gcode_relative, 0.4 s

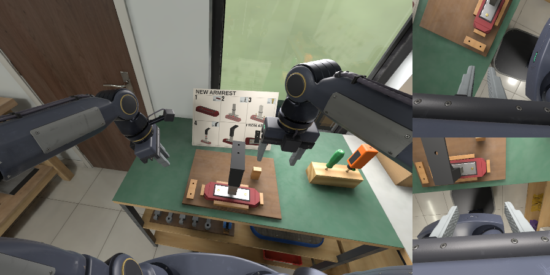R 358 -165 340, 0 1 -100, -10 -99 -1, 76. L 378 155 282, 8 -30 -95, -97 -25 0, 21. Base. Camera 53 5 718, 70 4 -71, 6 -100 0

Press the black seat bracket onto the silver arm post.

T1 G91 G1 X-0.8 Y0.9 Z0.5
T2 G91 G1 X0.3 Y0.1 Z-0.1
